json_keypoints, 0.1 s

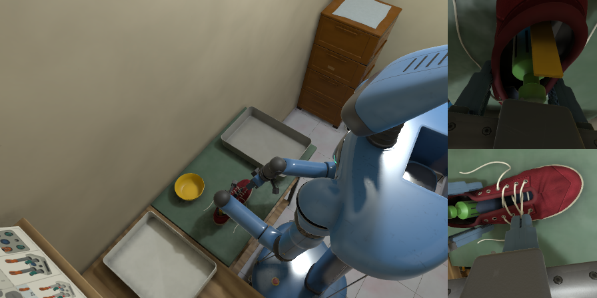R 395 -17 121, 42 26 -87, -10 -94 -33, 1. L 440 86 65, 5 -36 -93, 99 -10 9, 68. Base. Camera 103 633 1497, 31 -46 -83, -84 -54 -1
{"right": {"points": [344.7, -48.0, 225.2, 395.8, -7.0, 124.1, 393.8, -26.3, 117.4]}, "left": {"points": [434.3, 129.6, 176.8, 483.7, 81.6, 69.1, 396.0, 90.6, 61.2]}, "base": [0.0, 0.0, 0.000]}

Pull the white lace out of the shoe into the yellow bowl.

{"right": {"points": [344.8, -48.0, 239.2, 395.8, -7.3, 137.9, 393.8, -26.1, 131.3]}, "left": {"points": [434.7, 129.5, 176.5, 481.4, 81.7, 68.4, 398.6, 90.2, 61.2]}, "base": [-0.1, -0.2, 0.000]}
